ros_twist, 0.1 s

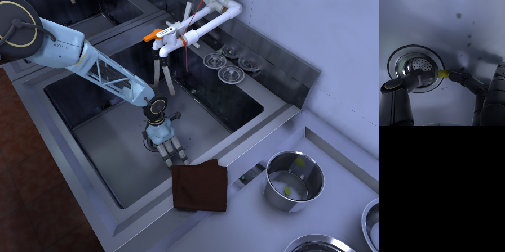R 734 260 2, 0 -9 -100, -5 -99 9, 28, tips 0 -27 158, 30 124 157, 0 25 160, -30 125 157. Camera 477 -278 945, 35 48 -80, 79 -62 -3

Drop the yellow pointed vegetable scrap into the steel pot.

twist: {linear: {x: 0.007, y: 0.028, z: -0.004}, angular: {x: -0.10, y: 0.01, z: -0.01}}
gripper: {position: 0.029}
thumb: {thumb_x: 0.000, thumb_y: 0.000, thumb_z: 0.000}
index: {index_x: 0.000, index_y: 0.000, index_z: 0.000}
middle: {middle_x: 0.000, middle_y: 0.000, middle_z: 0.000}
ring: {ring_x: 0.000, ring_y: 0.000, ring_z: 0.000}
